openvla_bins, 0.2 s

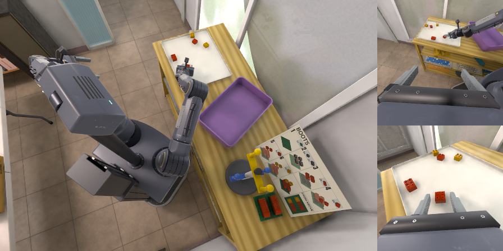R -10 -410 1332, 13 -57 81, 99 16 -4, 49. L -496 -295 997, 66 -16 74, 52 80 -29, 110. Base. Camera 1156, 2 -35 -94

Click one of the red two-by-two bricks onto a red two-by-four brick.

128 128 128 128 128 127 114 128 128 128 128 128 128 255 128 128 128
